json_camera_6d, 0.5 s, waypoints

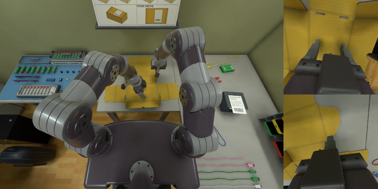R 108 -173 860, 0 20 98, 100 0 0, 0. L 13 -19 814, 34 42 84, 0 89 -45, 69. Base. Head 0 63. Camera 1535, 0 -45 -89
{"right": {"position": [0.108, -0.173, 0.860], "rotation": [-0.001, -0.979, 0.205, 1.000, -0.002, -0.005], "gripper": 0.000}, "left": {"position": [0.013, -0.019, 0.814], "rotation": [0.939, -0.158, -0.306, 0.003, 0.893, -0.451], "gripper": 0.069}, "base": [0.000, 0.000, 0.000], "head": [0.002, 1.100]}

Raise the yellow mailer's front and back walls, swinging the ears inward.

{"right": {"position": [0.107, -0.181, 0.801], "rotation": [-0.057, -0.970, 0.236, 0.998, -0.053, 0.023], "gripper": 0.000}, "left": {"position": [0.014, -0.013, 0.821], "rotation": [0.939, -0.157, -0.306, 0.003, 0.894, -0.449], "gripper": 0.070}, "base": [0.000, 0.000, 0.000], "head": [0.004, 1.098]}
